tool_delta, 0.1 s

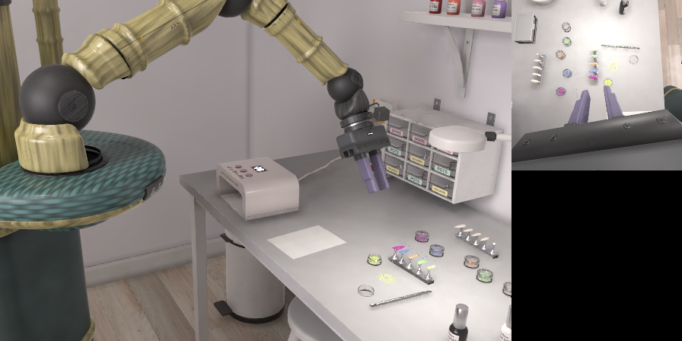R 257 411 1047, 29 86 -41, -77 -5 -64, 26. Camera 567, 0 34 94, 100 -1 0

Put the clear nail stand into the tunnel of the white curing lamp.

R474491534495512512500
